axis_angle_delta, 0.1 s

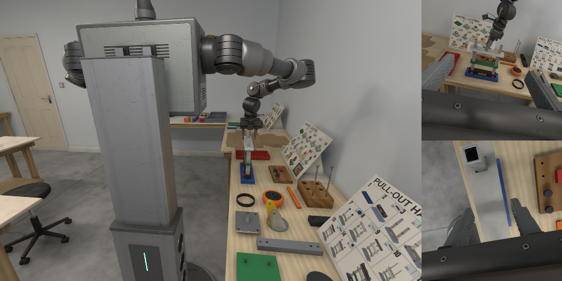R 472 -379 1001, 26 0 -96, -1 -100 0, 58. L 469 73 1182, 0 -99 -15, -100 0 0, 110. Base. Camera -609 -278 1353, 94 11 -33, 11 -99 -2

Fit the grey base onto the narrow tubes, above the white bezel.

right position: -1.0 -3.0 1.6; rotation: 0.12 0.13 -0.98 4.1; gripper: 4.8
left position: 0.0 0.0 0.0; rotation: 0.34 -0.94 0.08 0.1
base: 0.0 0.0 0.0
